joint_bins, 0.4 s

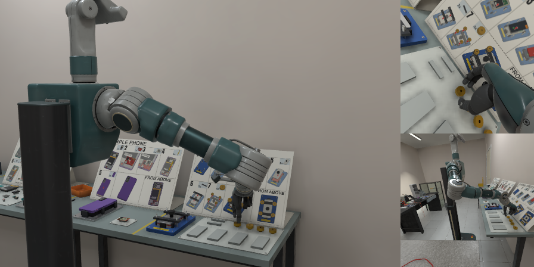R joints 32 61 -53 95 65 -39 -3, 531 -266 42, 0 0 -100, 87 49 0, 33, tips 15 23 124, 24 71 125, 6 70 125, -10 40 66, -21 39 59. Torso joints 851. Base. Camera -778 -863 561, 86 50 -14, 50 -87 0

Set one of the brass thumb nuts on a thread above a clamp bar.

127 126 128 126 127 130 127 86 128 128 128 128 128 128 128 128 128 128 128 128 128 128 128 128 128 128 128
